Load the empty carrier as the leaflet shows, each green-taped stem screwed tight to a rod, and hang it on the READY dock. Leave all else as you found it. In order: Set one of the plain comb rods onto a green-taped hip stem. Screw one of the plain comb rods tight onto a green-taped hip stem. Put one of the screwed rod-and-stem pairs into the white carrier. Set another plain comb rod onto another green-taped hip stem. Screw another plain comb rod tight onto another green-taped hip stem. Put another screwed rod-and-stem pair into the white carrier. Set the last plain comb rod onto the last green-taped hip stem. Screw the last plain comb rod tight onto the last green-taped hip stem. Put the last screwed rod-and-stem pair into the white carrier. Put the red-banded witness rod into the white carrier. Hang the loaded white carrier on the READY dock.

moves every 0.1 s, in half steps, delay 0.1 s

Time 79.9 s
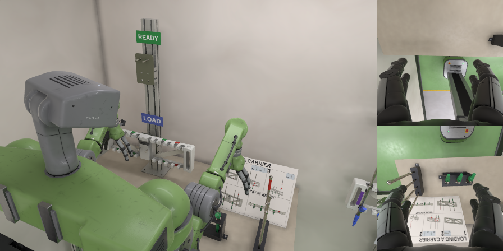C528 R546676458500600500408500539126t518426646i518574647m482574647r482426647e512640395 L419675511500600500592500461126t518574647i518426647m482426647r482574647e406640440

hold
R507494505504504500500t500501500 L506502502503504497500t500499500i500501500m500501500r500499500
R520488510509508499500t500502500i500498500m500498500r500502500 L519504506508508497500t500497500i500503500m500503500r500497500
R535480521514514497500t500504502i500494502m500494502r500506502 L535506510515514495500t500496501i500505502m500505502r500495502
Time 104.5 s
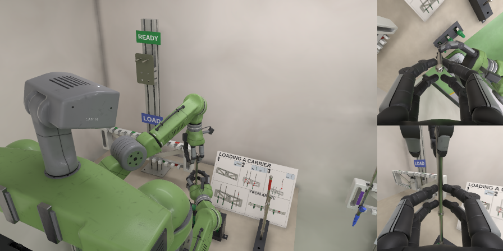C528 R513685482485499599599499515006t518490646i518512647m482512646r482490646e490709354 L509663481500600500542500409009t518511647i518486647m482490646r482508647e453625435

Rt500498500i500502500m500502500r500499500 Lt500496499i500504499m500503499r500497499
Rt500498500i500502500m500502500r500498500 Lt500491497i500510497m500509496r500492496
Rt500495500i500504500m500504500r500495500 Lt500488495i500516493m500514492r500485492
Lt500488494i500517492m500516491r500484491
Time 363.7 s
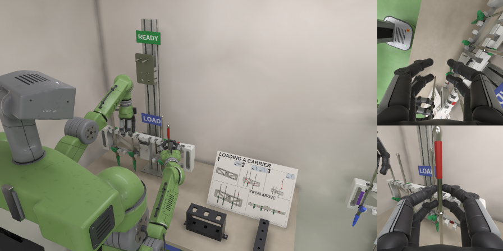C528 R481675532486500599599500514005t518489646i518510646m482510647r482489646e471701401 L428664541500600500505500600026t519521647i518479647m482479647r482521647e399626473

R519498543
R515498528
R506496511
hold
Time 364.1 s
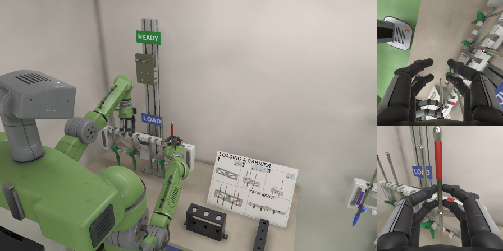C528 R484675541486500599599500514005t518489646i518510646m482511647r482489646e473698408 L428664542500600500505500600026t519521647i518479647m482479647r482521647e399626473

hold
hold
hold
hold
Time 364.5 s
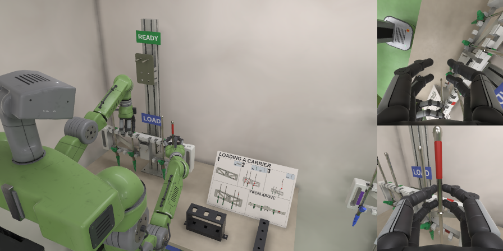C528 R484675541486500599599500514005t518489646i518510646m482511647r482489646e473698408 L428664541500600500505500600026t519521647i518479647m482479647r482521647e399626473

R499500497
R499500497
hold
hold
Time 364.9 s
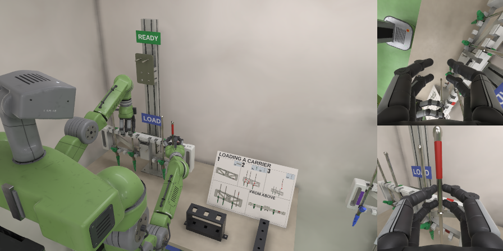C528 R484676541486500599599500514005t518489646i518510646m482511647r482489646e473698408 L428664541500600500505500600026t519521647i518479647m482479647r482521647e399626473

R500496504
R504496512502500501500
R505496515
R507498516t501514494m500480491r500518492
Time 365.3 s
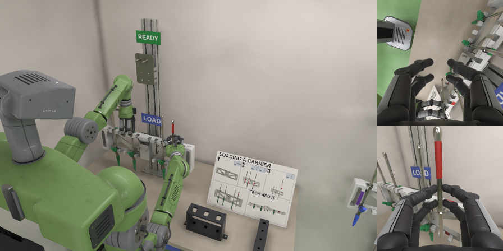C528 R485675543486499599599500514005t518489646i518510646m482511647r482489646e473697409 L428664541500600500505500600026t519521647i518479647m482479647r482521647e399626473

R507496516
R507496516
R507496516
R507500514
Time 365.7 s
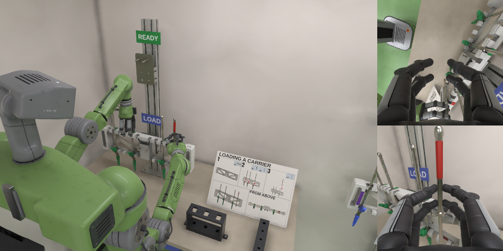C528 R486675547486499599599500514005t519490646i518511646m482510647r482489646e474695413 L428664541500600500505500600026t519521647i518479647m482479647r482521647e399626473

R506498511
R505496509
R504498506
R502498505
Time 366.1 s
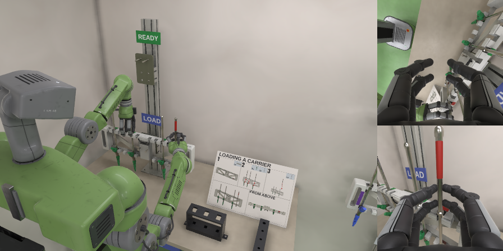C528 R488675551486499599599500514005t519490646i518511646m482510647r482489646e475694416 L428664541500600500505500600026t519521647i518479647m482479647r482521647e399626473

R501496503
hold
R500502496
R500506496
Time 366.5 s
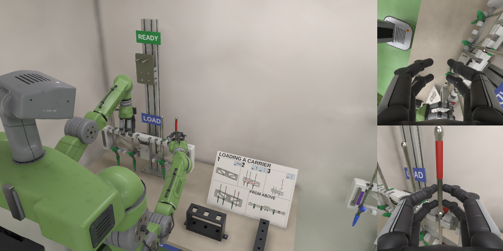C528 R488676551486499599599500514005t519490646i518511646m482510647r482489646e476693416 L428664541500600500505500600026t519521647i518479647m482479647r482521647e399626473

R499508497
R499508497
R499508497
R499506497
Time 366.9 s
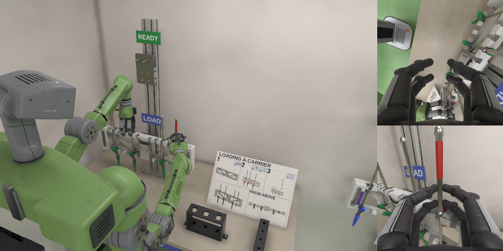C528 R488678551486499599599500514005t519490646i518511646m482510647r482489646e475694416 L428664541500600500505500600026t519521647i518479647m482479647r482521647e399626473

R499502497
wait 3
R500498496
R498496495
hold
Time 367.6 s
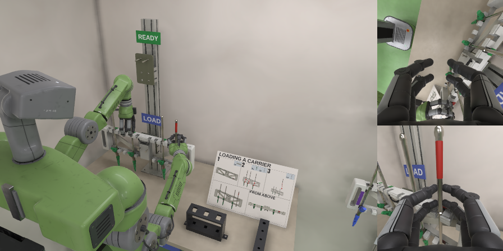C528 R488678551486499599599500514005t519490646i518511646m482510647r482489646e475694416 L428664541500600500505500600026t519521647i518479647m482479647r482521647e399626473

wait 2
R500498496t500507497i500490496m500490496r500510496
Rt500500499i500499500m500499500r500501500
Rt500499500i500501500m500501500r500499500
Rt500498500i500501500m500501500r500499500
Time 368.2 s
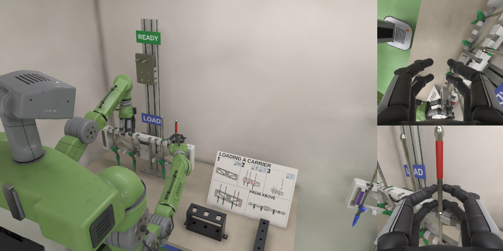C528 R488678551486499599599500514007t519488646i518512647m482512647r482488647e475694416 L428664541500600500505500600026t519521647i518479647m482479647r482521647e399626473

Rt500498500i500502499m500502499r500498499
Rt500498500i500502500r500498500
Rt500495500i500505500m500507499r500494500
Ri500505500m500506500r500495500
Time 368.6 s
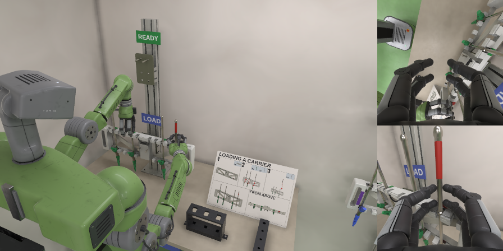C528 R488678551486499599599500514011t519486646i518514646m482513647r482486646e475694416 L428664541500600500505500600026t519521647i518479647m482479647r482521647e399626473

Rm500504500
Rr500499500
R499498491 L497500497503498499500
R503498477 L492502499508498497500
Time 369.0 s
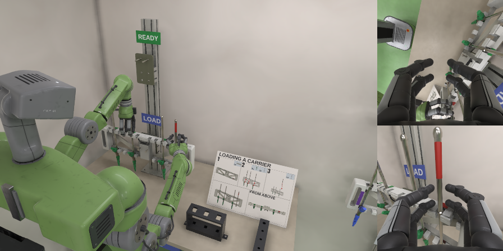C528 R488678551486499599599500514020t519482646i518518646m482518646r482482646e475694415 L428664541500600500505500600026t519521647i518479647m482479647r482521647e399626473

R504498465t500499500i500501500m500501500r500499500 L485504500515496495500t500501500i500499500m500499500r500501500
R504498454 L478506500522492494500
R508498443t500497500i500503500m500503500r500497500 L475506498530490491500t500502500i500498500m500498500r500502500
R513500427 L469506496538492487500
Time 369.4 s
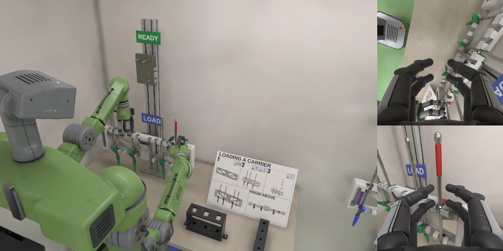C528 R489678544486500599599500514022t519481646i518519646m482519647r482481646e475698408 L425665543504599513500487599028t519522647i518478647m482478647r482522647e395639468

R523504419500502500500t500495500i500505500m500505500r500495500 L462502488546494489500t500502500i500498500m500497500r500502500
R535512415500508500500 L456494480552496489500m500498500r500502500
R548520420502516501500t500495500i500505500m500505500r500495500 L457486469554498490500t500503500i500497500m500497500r500503500
R559528429500522500500t500496500i500505500m500505500r500495500 L458480459553498492500
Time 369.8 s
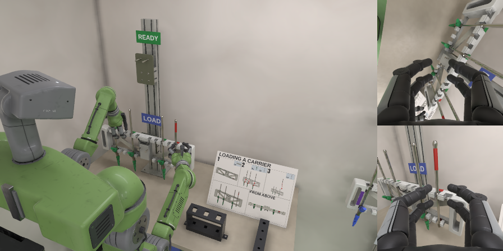C528 R495680527490500600600500510031t519476646i518524647m482524647r482476646e473704394 L417664541511588547493454588032t519524647i518476647m482476647r482524647e389664456

R569534438500526500500t500495500i500505500m500505500r500495500 L460482455554498490500t500504500i500496500m500496500r500504500
R574536442500528500500t500495500i500505500m500505500r500495500 L464486455554496485500
R574538446500528500500t500496500i500505500m500505500r500495500 L472496463549492475500t500504500i500496500m500496500r500504500
R574538446500528500500t500495500i500505500m500505500r500495500 L482508475547490465500
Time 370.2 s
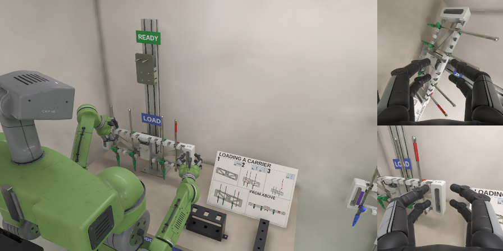C528 R510687514508500600600500492043t519470646i518529647m482529647r482471647e470708384 L409660533517561577485424563040t519528647i518472647m482472647r482528647e382687440

R574538446500528500500t500496500i500505500m500505500r500495500 L490522494542492457500t500504500i500496500m500496500r500504500
R574536446500528500500t500494500i500506500m500506500r500494500 L497534512533494451500t500502500e463568417
R568534450500526500500 L502548527524496447500t500503500i500496500m500496500r500504500
R560532455500522500500t500495500i500505500m500505500r500495500 L504562538517498442500
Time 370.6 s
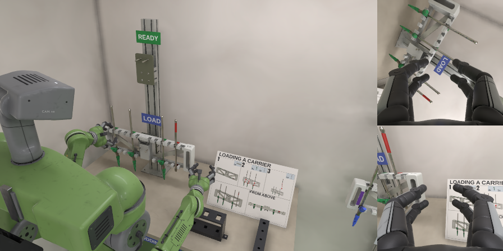C528 R527695503528500596596500472055t519464646i518535647m482535647r482465647e468709378 L408664533527531591456419540047t519532647i518469647m482468647r482532647e375702423

R547524465500518500500t500496500i500504500m500504500r500496500 L504574543513502438500t500504500i500496500m500496500r500504500
R531516478500512500500 L503582540506504433500
R519508486501508498500 L499588534500504433500t500504500i500496500m500496500r500504500
R508502492 L498588532493504434500
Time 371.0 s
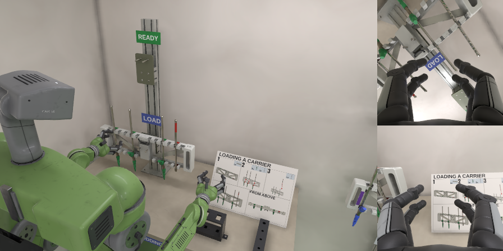C528 R536700497538500593593500462063t519460646i518539647m482539647r482461647e468710376 L409678541537510593425444535055t519536647i518465647m482465647r482535647e372709416

L500580526488502439500t500503500i500497500m500497500r500503500
L502566522486500449500
L501554518486498460500t500502500i500498500m500497500r500502500
L501542513490498468500m500498500r500502500
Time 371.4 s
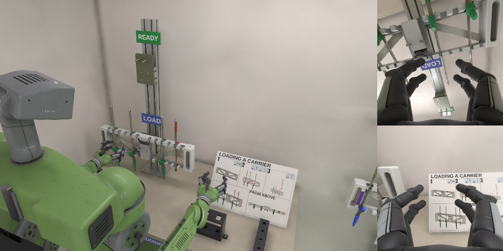C528 R536700496539500592592500461064t519460646i518540647m482540647r482460646e468710376 L409694547540501592410482539061t519539647i518462647m482462647r482538647e372712415

L503530508491498475500
L502520505493500484500
L501510503497500492500
hold
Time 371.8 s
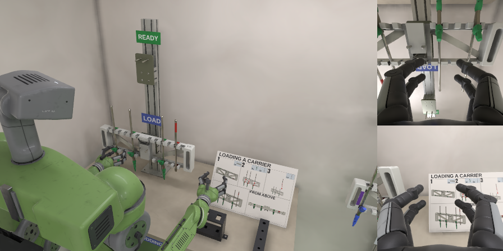C528 R536700496539500592592500461064t519460646i518540647m482540647r482460646e468710376 L410700549539500592408499539062t519539647i518461647m482461647r482540647e372712416

L499500497499500497500
hold
L499498497500500500500
B500503500
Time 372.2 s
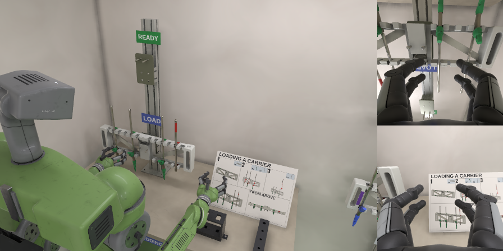C528 R536700496539500592592500461064t519460646i518540647m482540647r482460646e468710376 L410700549539500592408501539062t519539647i518461647m482461647r482540647e372712416

B502512500
B504525500
B506537500
B507547500
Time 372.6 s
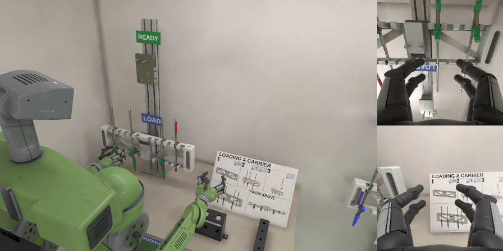C528 R532701499539500592592501461064t519460646i518540647m482540647r482460646e460710381 L405700552539500592408500539062t519539647i518461647m482460647r482540647e364712421

B508554499
B508557499
B508555499
B508551500
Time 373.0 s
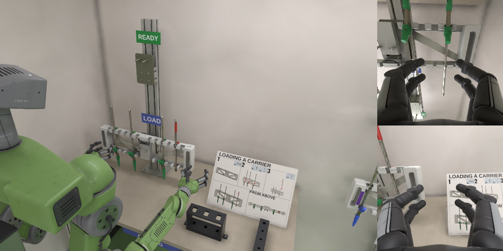C528 R510700512539500592592500461064t519460646i518540647m482540647r482460646e439710393 L384701565539500592408501539062t519539647i518461647m482460647r482540647e344712433

B507543500
B505533500
B503521499
hold
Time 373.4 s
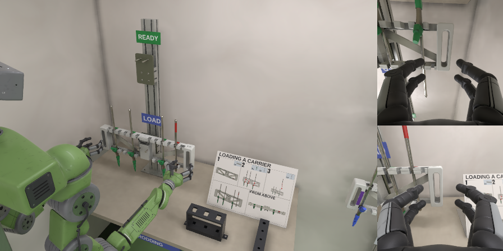C528 R496700521539500592592500461064t519460646i518540647m482540647r482460646e427710401 L369701574539500592408501539062t519539647i518461647m482460647r482540647e331712441

hold
hold
hold
hold
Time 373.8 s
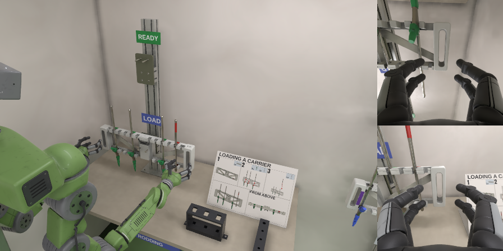C528 R497700520539500592592500461064t519460646i518540647m482540647r482460646e427710401 L370700574539500592408500539062t519539647i518461647m482460647r482540647e331712441

hold
R493496501500500500500
hold
hold
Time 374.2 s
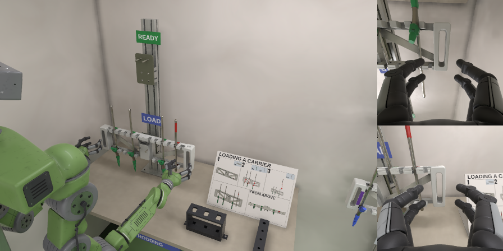C528 R496700521539500592592500461064t519460646i518540647m482540647r482460646e427710401 L369700575539500592408500539062t519539647i518461647m482460647r482540647e331712441

hold
R501498498 L503498499
R503498508 L505498513
R507498520 L509498530
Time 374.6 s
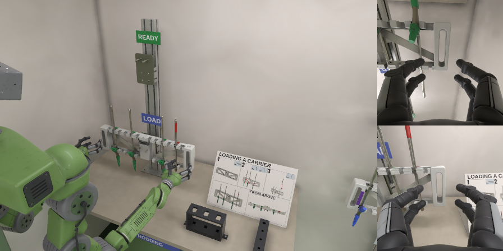C528 R496700521539500592592500461064t519460646i518540647m482540647r482460646e427710401 L370700574539500592408500539062t519539647i518461647m482460647r482540647e331712442

R511500535 L516500550
R516500545 L521500559
R518500546 L520498551
R517500542 L514498534
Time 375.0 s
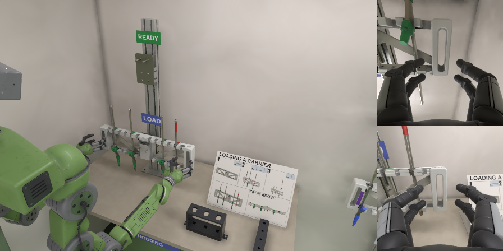C528 R498700528539500592592500461064t519460646i518540647m482540647r482460646e430709407 L373700584539500592408500539062t519539647i518461647m482460647r482540647e333711451

R511498531 L505498513
R506496518
R502496505
R500498500
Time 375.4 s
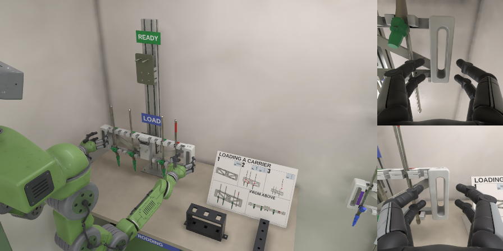C528 R501700536539500592592500461064t519460646i518540647m482540647r482460646e434707413 L375700589539500592408500539062t519539647i518461647m482460647r482540647e334709456

hold
L500498500
hold
hold
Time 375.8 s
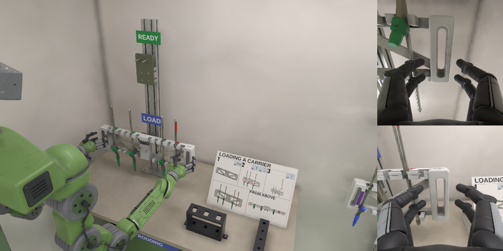C528 R501700536539500592592500461064t519460646i518540647m482540647r482460646e435707414 L375700589539500592408500539062t519539647i518461647m482460647r482540647e334709456

hold
L501498498
L500498500
hold
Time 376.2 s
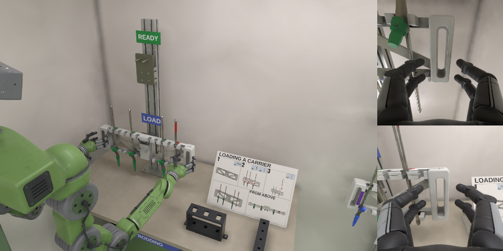C528 R501700536539500592592500461064t519460646i518540647m482540647r482460646e434707414 L375700589539500592408500539062t519539647i518461647m482460647r482540647e334709456

hold
L499498497
R501498503 L501498503
R504498512 L504498510
R507498520500498500500 L508498518500498500500
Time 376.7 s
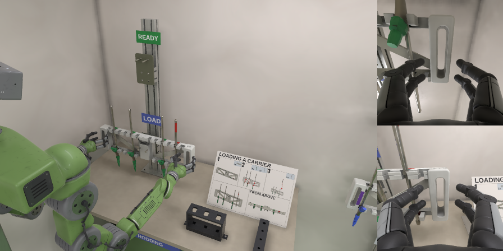C528 R502700537539500592592500461064t519460646i518540647m482540647r482460646e435707415 L375700590539500592408500539062t519539647i518461647m482460647r482540647e335709458

R509500525 L508500523
R512498524 L508500523
R509498521 L507500520
R504498512 L504496512
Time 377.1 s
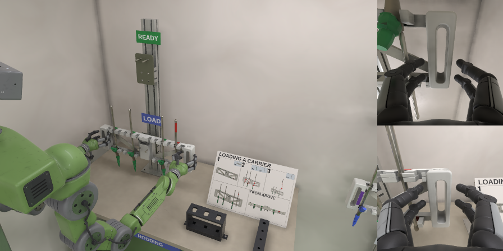C528 R504700542538500592592500462064t519460646i518540647m482540647r482460646e438705420 L377700595538500592408500538062t519539647i518461647m482460647r482540647e336707462

L500496504
hold
hold
Rt500505500i500495500m500495500r500505500 Lt500495500i500505500m500505500r500495500
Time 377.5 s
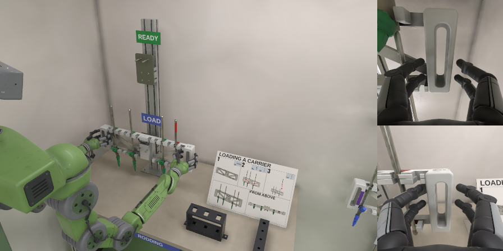C528 R504700543538500592592500462064t519460646i518540647m482540647r482460646e438705420 L377700597538500592408500538062t519539647i518461647m482460647r482540647e336707463

hold
Rt500505500i500495500m500495500r500505500 Lt500495500i500505500m500505500r500495500
Rt500505500i500495500m500495500r500505500 Lt500495500i500506500m500505500r500495500
Rt500505500i500495500m500495500r500505500 Lt500495500i500506500m500505500r500495500
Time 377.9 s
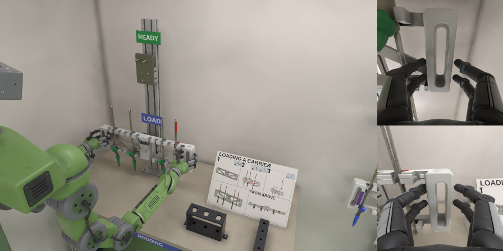C528 R504700543538500592592500462055t519464646i518536647m482535647r482464647e438705420 L377700597538500592408500538054t519535647i518465647m482465647r482535647e336707463

Rt500505500i500495500m500495500r500505500 Lt500495500i500506500m500505500r500495500
Rt500505500i500495500m500495500r500505500 Lt500494500i500500499m500501500r500495500
Rt500499500i500495500m500495500r500499500 Lt500499500r500495500
Rt500505499i500493499m500493499r500507499 Lt500498499i500503499m500502499r500499499
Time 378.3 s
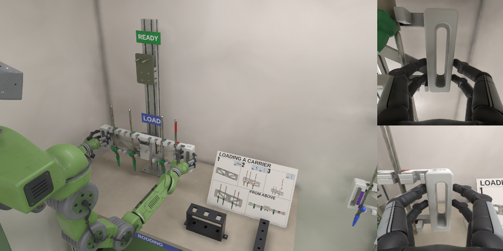C528 R504700543538500592592500462046t519469647i518531647m482531647r482468647e438705420 L378700597538500592408500538046t519530647i518468647m482468647r482531647e336707463

Rt500517495i500476492m500476492r500525492 Lt500488496i500521495m500520495r500483495
Rt500529489i500462483m500462483r500540483 Lt500476492i500537487m500536487r500468488
Rt500532487i500458479m500458479r500544479 Lt500468487i500546479m500545479r500457480
R499498497i500459480m500458480r500543480 Lr500458480
hold
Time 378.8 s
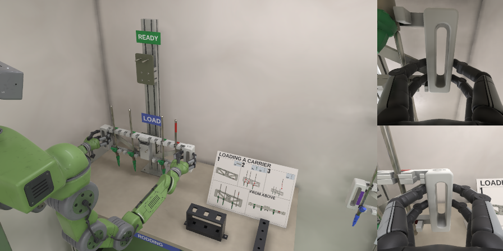C528 R504700544538500592592500462041t519471646i518528646m482528646r482471646e438705420 L378700597538500592408500538042t519528646i518470646m482470646r482528646e336707463

hold
R500494496 L498494495
R500490496 L498492495
R499488493 L496488494
R496486490 L496486490
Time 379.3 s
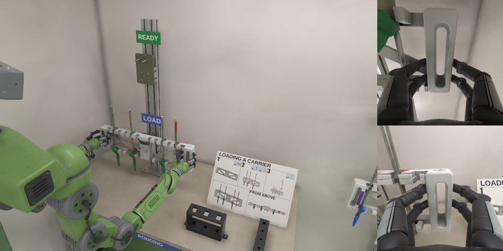C528 R504700544538500592592500462041t519471646i518528646m482528646r482471646e438705420 L378700597538501592408500538042t519528646i518470646m482470646r482528646e336707463

R491486479 L491486479
R487486469 L487486469
R485488463 L485486463
R485488463 L483486463
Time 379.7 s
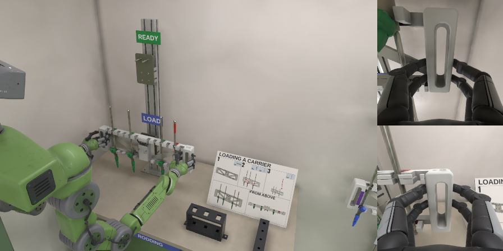C528 R502700539538501592592500462041t519471646i518528646m482528646r482471646e436706416 L376700592538501592408500538042t519527646i518470646m482470646r482528646e335708458

R485488463 L485488463
R486486462 L485488463
R480482453 L482480456
R476470447 L476470447
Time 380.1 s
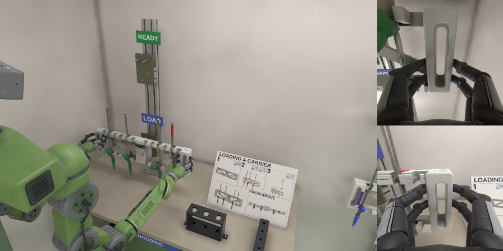C528 R500699532538501592592500462041t519471646i518528646m482528646r482471646e433707411 L373699585538501592408500538042t519527646i518470646m482470646r482528646e334710453

R479446452 L479444450
R485418463 L485418463
R493396480 L492396482
R499388493 L496388494
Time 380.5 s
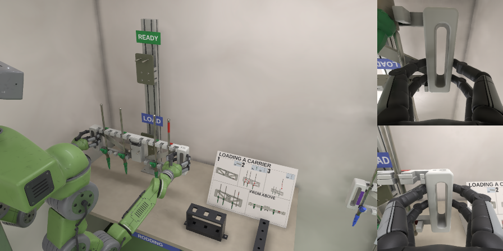C528 R496685524538501592592500462041t519471646i518528646m482528646r482471646e429705404 L369685577538501592408500538041t519527646i518470646m482470646r482528646e332709446

R500384500 L498384499
R499386497 L499384497
R498386495 L498384495
R497382492 L497380492
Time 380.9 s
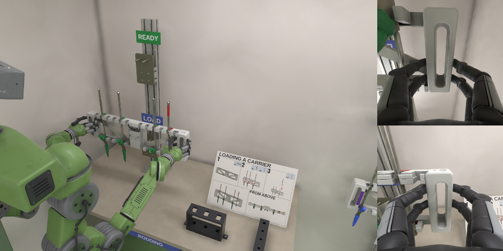C528 R496666525538501592592500462041t519471646i518528646m482528646r482471646e432700408 L370665577538501592408500538041t519527646i518470646m482470646r482527646e333704452

R497382492 L497382492
R499384493 L498384495
R498384495 L498386495
R498386495 L498386495
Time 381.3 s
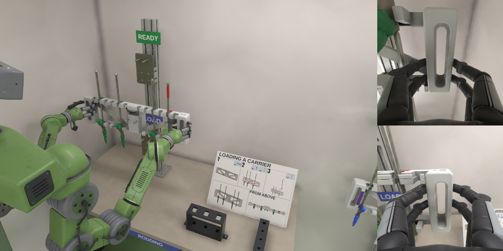C528 R496639524538501592592500462041t519471646i518528646m482528646r482471646e438689418 L370639577538501592408500538041t519527646i518470646m482470646r482528646e335693465

R498386495 L498386495
R499384493 L496384494
R498384490e531440545 L497384492
R498386490 L497384492
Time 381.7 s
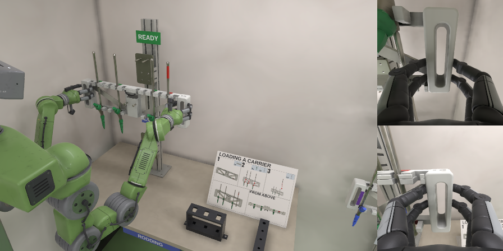C528 R496616525538501592592500462041t519471646i518528646m482528646r482471646e445676427 L370616577538501592408500538041t519527646i518470646m482470646r482527646e337679477

R498386490 L497384492
R499390493 L496390494
R499392497 L497394497
R501406503 L500406504
